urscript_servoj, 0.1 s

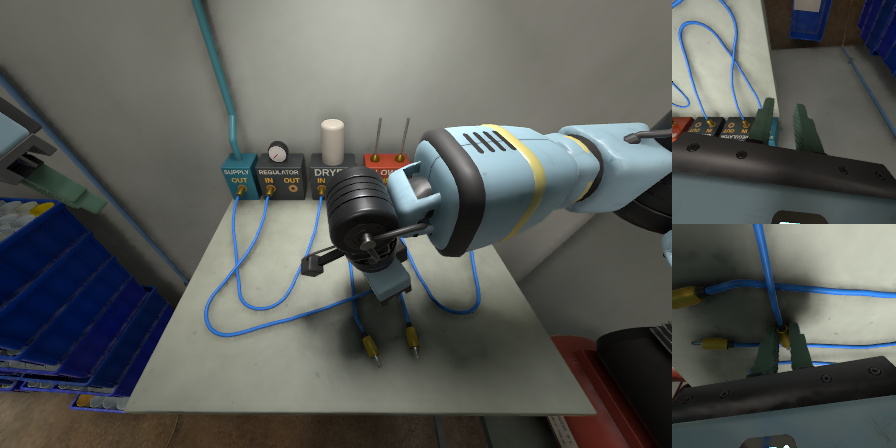R joints 133 18 -100 116 -87 97 -17, 418 -82 21, 11 -28 -96, 92 38 -1, 14. L joints 147 71 -83 120 -76 97 -146, 443 327 195, 28 -10 -96, 30 95 -1, 25. Torso joints 337. Base. Head 0 45. Camera 218 0 379, 70 0 -71, 0 -100 0
servoj([2.3296, 0.3223, -1.7393, 2.0192, -1.5219, 1.6854, -0.2942]) # right
rq_move(221) # right
servoj([2.5654, 1.2451, -1.4511, 2.0950, -1.3288, 1.7014, -2.5506]) # left
rq_move(196) # left
set_torso([0.337])
set_base([0.000, 0.000, 0.0000])
set_head([0.0000, 0.7930])

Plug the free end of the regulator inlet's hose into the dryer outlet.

servoj([2.3688, 0.3233, -1.6946, 1.9841, -1.5032, 1.7119, -0.4548]) # right
rq_move(254) # right
servoj([2.5648, 1.2449, -1.4515, 2.0939, -1.3292, 1.7011, -2.5514]) # left
set_base([0.000, 0.000, -0.0002])
